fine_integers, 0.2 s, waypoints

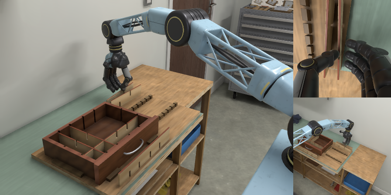R 933 -269 90, -8 -1 -100, 99 12 -8, 13, tips 0 -20 175, 30 17 178, 0 17 178, -30 17 178. Base. Camera 60 725 700, 52 -72 -45, -81 -59 1
93278,-26863,9038,-20455,-23051,918,1286,0,-1956,17542,3034,1672,17780,0,1660,17800,-3034,1693,17774,0,0,0

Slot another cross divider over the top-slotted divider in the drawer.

93291,-26867,8716,-20461,-23050,913,1269,0,-1963,17564,3034,1683,17776,0,1635,17792,-3034,1703,17769,-1,-1,2
